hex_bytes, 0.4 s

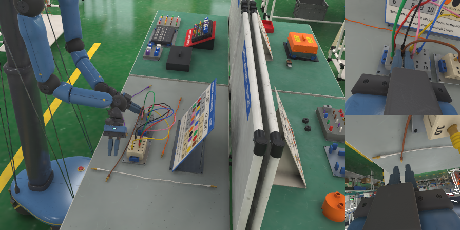R -199 1111 1313, -6 76 -64, 100 0 -9, 16. L -98 1107 1648, 88 46 -10, -11 0 -99, 9. Base. Camera 1189, 3 56 83, 100 -6 0

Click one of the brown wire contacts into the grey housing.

7FB7FE803800800800D5B77480383D7FC7E07F0FFD800800800
